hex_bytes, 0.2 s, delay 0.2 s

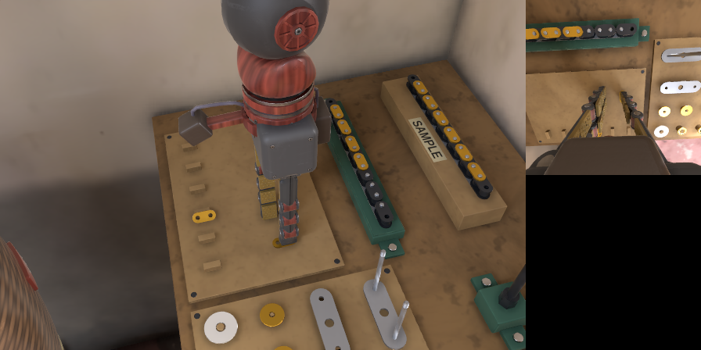R -4 493 351, 0 100 -1, 22 -1 -98, 30. Base. Camera 1281, -4 76 65, 100 6 0

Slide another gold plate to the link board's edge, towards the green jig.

85C800802800800800C5F800800800
